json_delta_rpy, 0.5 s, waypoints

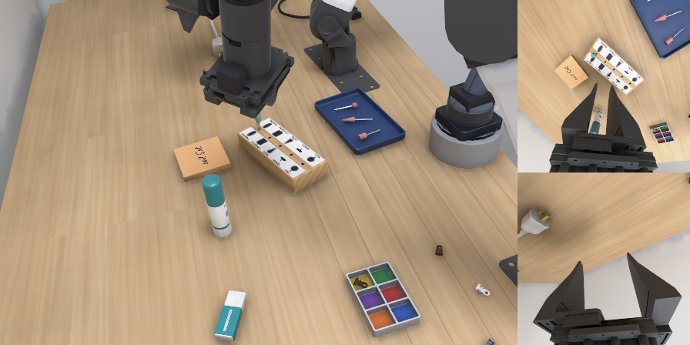R 303 -386 129, 57 -13 -81, 40 91 14, 75. L 272 -96 127, 3 -21 -98, -66 73 -17, 22. Camera 445 510 540, -18 -73 -66, -94 33 -11

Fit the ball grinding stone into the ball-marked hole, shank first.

{"left": {"position": {"x": -158.0, "y": -79.4, "z": -53.4}, "rotation": {"roll": 10.7, "pitch": -4.2, "yaw": -29.2}}}
